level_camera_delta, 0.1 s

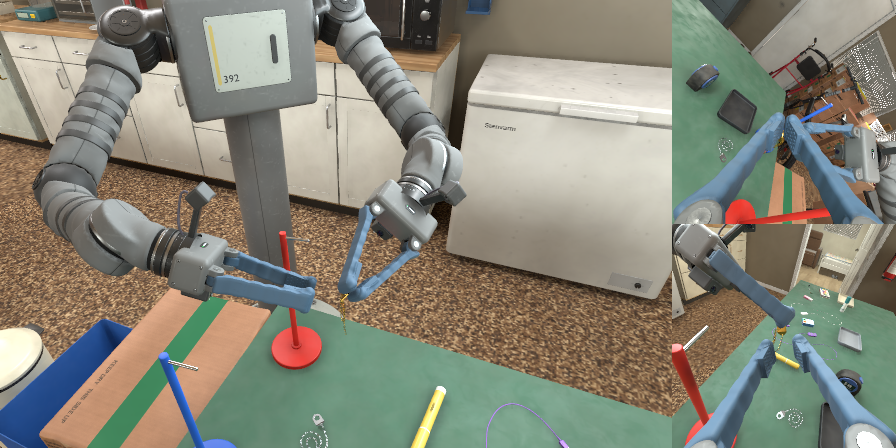R -56 416 420, 94 30 -12, 0 -37 -93, 23. L 11 408 419, -52 25 -82, -72 -64 26, 0. Camera 646, -2 59 81, 100 3 0

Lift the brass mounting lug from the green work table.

L500500500500500500499
